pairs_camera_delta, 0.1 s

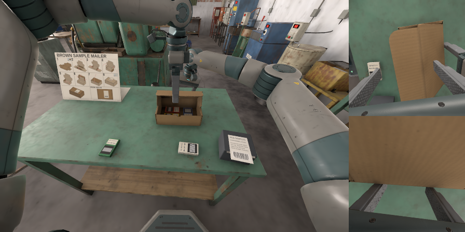R 43 -101 731, -20 70 68, -98 -17 -11, 90. L 8 -111 512, 0 72 69, 5 -69 72, 124. Base. Head 1 43. Camera 483, 0 -73 -69

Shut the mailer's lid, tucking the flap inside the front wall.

R: position x=+0 y=+1 z=-1 rotation rx=+0.0 ry=+0.0 rz=-0.1 | L: position x=-1 y=+40 z=+29 rotation rx=+0.9 ry=+0.0 rz=-0.1 | base forward=+0 left=+0 turn_left=+0.0
